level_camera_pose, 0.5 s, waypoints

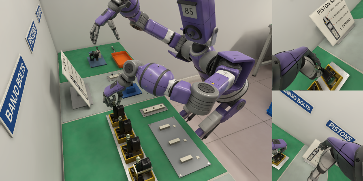R -159 308 844, 0 100 0, -94 0 -35, 96, tips 15 -12 123, 21 106 124, 4 106 125, -13 107 122. L -128 557 654, 1 100 0, 100 -1 5, 15, tips 15 -32 124, 23 -62 125, 6 -63 126, -10 -42 56. Base. Camera 1491, -2 59 80, 100 4 0
R460577461500600500406500465096t500500500i500500500m500500500r500500500 L468639414501600500600499505015t500500500i500500500m500500500r500500500 B500500500

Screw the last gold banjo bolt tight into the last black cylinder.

L467639414501600500532499595017t500501500i500499501m500501500r500501505
